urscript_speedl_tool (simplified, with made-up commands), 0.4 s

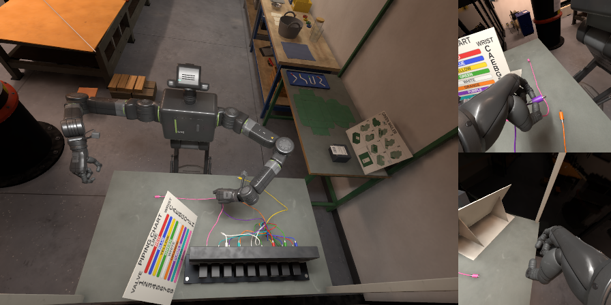R -448 893 436, 36 93 -6, -15 -1 -99, 15, tips 17 26 106, 17 68 108, 7 43 74, -10 40 66, -22 39 60. L 121 1057 462, -1 94 35, 100 0 4, 2, tips 19 -34 106, 18 -58 108, 7 -45 62, -10 -43 56, -22 -42 51. Base. Camera 2057, 12 81 57, 99 -15 0

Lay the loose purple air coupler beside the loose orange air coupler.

right: speedl(in_tool([0.000, 0.000, 0.000, 0.00, 0.00, 0.00]), a=5)
right: rq_move(216)
right: set_thumb([0.000, 0.000, 0.000])
right: set_index([0.000, 0.000, 0.000])
right: set_middle([0.000, 0.000, 0.000])
right: set_ring([0.000, 0.000, 0.000])
right: set_little([0.000, 0.000, 0.000])
left: speedl(in_tool([-0.027, 0.028, 0.093, -0.27, 0.00, 0.68]), a=5)
left: rq_move(255)
left: set_thumb([0.000, 0.000, 0.000])
left: set_index([0.000, 0.000, 0.000])
left: set_middle([0.000, 0.000, 0.000])
left: set_ring([0.000, 0.000, 0.000])
left: set_little([0.000, 0.000, 0.000])
set_base([0.000, 0.000, 0.000])
